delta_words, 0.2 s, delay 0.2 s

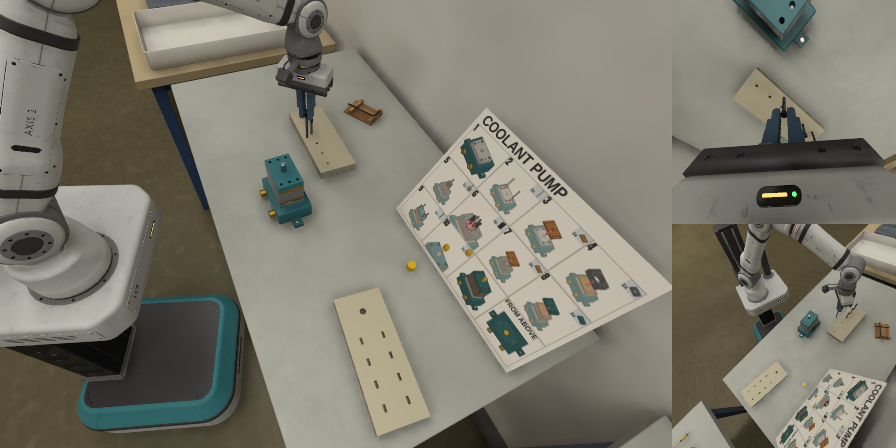R -40 538 680, 1 100 1, -95 1 32, 9. Base. Camera 693, 5 83 56, 100 -5 0

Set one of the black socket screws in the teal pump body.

R left 53 up 47 near 79 ccw 33 close 8 B500500500
